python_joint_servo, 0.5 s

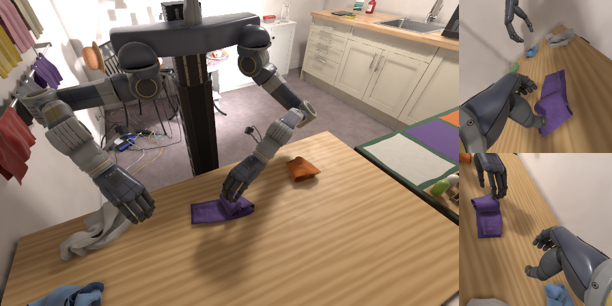R joints 89 86 -84 107 100 -62 -20, 428 -322 958, 0 0 -100, 81 58 0, 50, tips 15 14 124, 21 79 125, 4 80 125, -13 80 122, -28 82 109. L joints 38 50 -79 100 73 -58 -28, 430 -34 869, 6 -24 -97, -21 95 -25, 69, tips 15 -5 125, 21 -89 126, 4 -89 126, -13 -90 122, -27 -89 109. Torso joints 530. Base. Camera 840 -225 1449, -68 29 -67, 41 91 -3
right.servo_j([1.556, 1.499, -1.458, 1.868, 1.749, -1.083, -0.358])
right.gripper.move(0.050)
right.move_thumb(0.015, 0.014, 0.124)
right.move_index(0.021, 0.079, 0.125)
right.move_middle(0.004, 0.080, 0.125)
right.move_ring(-0.013, 0.080, 0.122)
right.move_little(-0.028, 0.082, 0.109)
left.servo_j([0.663, 0.865, -1.379, 1.749, 1.269, -1.016, -0.492])
left.gripper.move(0.069)
left.move_thumb(0.015, -0.005, 0.125)
left.move_index(0.021, -0.089, 0.126)
left.move_middle(0.004, -0.089, 0.126)
left.move_ring(-0.013, -0.090, 0.122)
left.move_little(-0.027, -0.089, 0.109)
torso.move(0.530)
base.move(0.000, 0.000, 0.000)

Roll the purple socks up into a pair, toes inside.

right.gripper.move(0.051)
left.servo_j([0.762, 0.761, -1.416, 1.720, 1.355, -0.978, -0.713])
left.gripper.move(0.080)
left.move_thumb(0.015, 0.001, 0.125)
left.move_index(0.021, -0.094, 0.126)
left.move_middle(0.004, -0.095, 0.126)
left.move_ring(-0.013, -0.095, 0.122)
left.move_little(-0.028, -0.096, 0.106)
